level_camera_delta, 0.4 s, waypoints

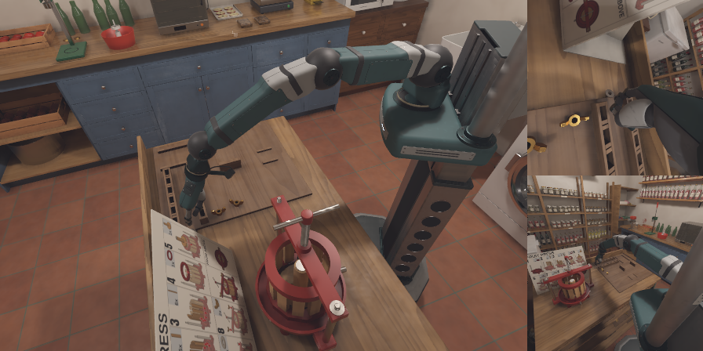R -236 712 578, -1 91 41, -59 33 -74, 0, tips 33 78 94, 29 110 121, 5 40 64. Base. Camera 774, -3 71 70, 100 5 0

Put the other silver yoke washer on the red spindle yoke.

R498518504500501500500t500500500i501501500m500500500 B500500500
